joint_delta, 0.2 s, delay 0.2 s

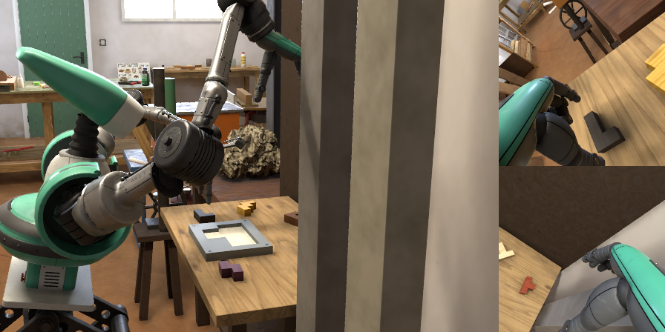R joints 139 43 -65 78 -95 115 -146, 479 -244 434, 0 0 -100, 100 0 0, 96, tips 15 -12 123, 21 106 124, 4 106 125, -13 107 122, -28 104 102. L joints 142 53 -121 123 93 -113 151, 419 272 81, 0 0 -100, 2 -100 0, 59, tips 15 4 124, 15 -97 126, 6 -44 74, -10 -40 66, -21 -39 60. Torso joints 180. Base. Camera 52 -1394 584, 28 93 -24, 96 -29 0

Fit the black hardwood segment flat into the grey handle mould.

L471503487502487514533501t500500500i500500500m500500500r500500500l500500500 B500500500
